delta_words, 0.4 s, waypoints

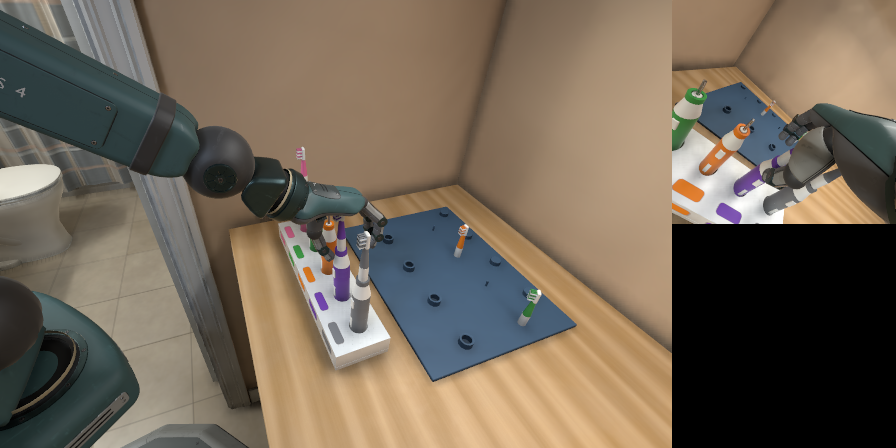R 26 338 390, 24 97 8, 91 -26 32, 50, tips 15 14 124, 21 79 125, 4 79 125. Base. Camera 485, 1 61 79, 100 -2 0

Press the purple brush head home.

R left 8 up 23 near 5 tipnear 2 tipleft 7 B500500500
